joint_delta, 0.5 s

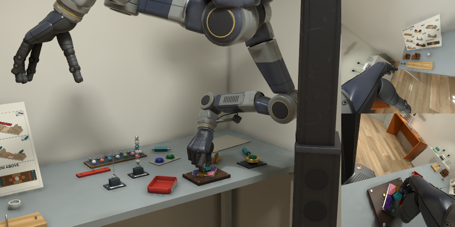R joints 9 -19 20 98 41 -93 -112, 233 -213 21, 0 0 -100, 15 99 0, 9, tips 18 29 106, 18 63 108, 7 44 68, -10 41 60, -22 40 55. L joints -14 103 75 108 -70 -101 -89, 423 396 440, 0 0 -100, -100 0 0, 96, tips 15 12 123, 21 -106 124, 4 -106 125, -13 -107 122, -28 -104 102. Torso joints 740. Base. Camera -77 1244 586, 27 -93 -24, -96 -27 -3

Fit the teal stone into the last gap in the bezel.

R500499500498500502498501t500499500i500501500m500500500r500500500l500500500 B500500500
